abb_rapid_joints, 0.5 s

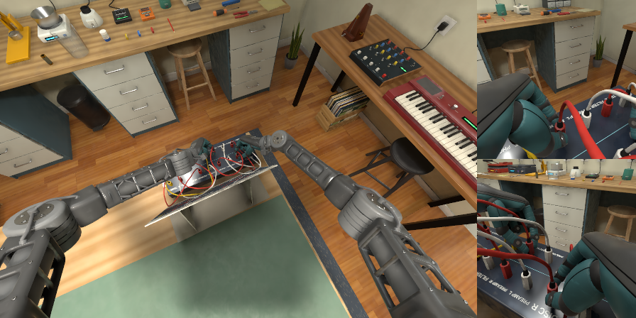R joints 49 15 -71 46 110 -39 -30, 599 0 72, -29 47 -83, 81 59 5, 0, tips 15 36 124, 17 58 125, 7 45 62, -10 43 55. L joints 51 36 -87 78 18 -28 103, 616 115 72, 11 -50 -86, -98 -21 -1, 0, tips 16 -37 124, 17 -59 125, 7 -45 63, -10 -43 52. Torso joints 516. Base. Head 0 65. Camera 222 0 838, 42 0 -91, 0 -100 0
T_ROB_R: MoveAbsJ [49.1,15.0,-70.6,45.8,109.9,-38.5,-29.6], vmax, fine, tool0;
T_ROB_R: g_MoveTo 0.2;
T_ROB_R: Set_thumb [15.3,36.1,124.1];
T_ROB_R: Set_index [17.4,57.9,125.4];
T_ROB_R: Set_middle [6.5,44.6,61.6];
T_ROB_R: Set_ring [-10.0,43.0,55.0];
T_ROB_L: MoveAbsJ [51.0,36.3,-87.3,78.5,17.8,-27.5,103.0], vmax, fine, tool0;
T_ROB_L: g_MoveTo 0.1;
T_ROB_L: Set_thumb [16.1,-37.2,123.7];
T_ROB_L: Set_index [16.9,-59.1,125.4];
T_ROB_L: Set_middle [6.6,-45.4,62.8];
T_ROB_L: Set_ring [-9.8,-42.7,52.3];
Set_torso [516.1];
Set_base [0.0,0.0,0.0];
Set_head [-0.1,65.1];

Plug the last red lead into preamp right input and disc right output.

T_ROB_R: MoveAbsJ [49.5,15.7,-71.2,47.0,108.8,-38.4,-27.6], vmax, fine, tool0;
T_ROB_R: g_MoveTo 0.4;
T_ROB_R: Set_thumb [18.9,69.7,107.8];
T_ROB_R: Set_index [22.3,24.6,106.8];
T_ROB_R: Set_middle [6.3,44.6,62.2];
T_ROB_R: Set_ring [-10.0,42.9,55.3];
T_ROB_L: MoveAbsJ [51.4,36.2,-87.5,78.5,19.1,-27.8,102.4], vmax, fine, tool0;
T_ROB_L: g_MoveTo 0.0;
T_ROB_L: Set_thumb [19.0,-69.2,107.6];
T_ROB_L: Set_index [22.0,-25.3,107.6];
T_ROB_L: Set_middle [6.6,-45.5,62.8];
T_ROB_L: Set_ring [-10.7,-42.6,56.1];
Set_torso [514.7];
Set_base [-0.1,0.1,0.0];
Set_head [0.1,65.0];
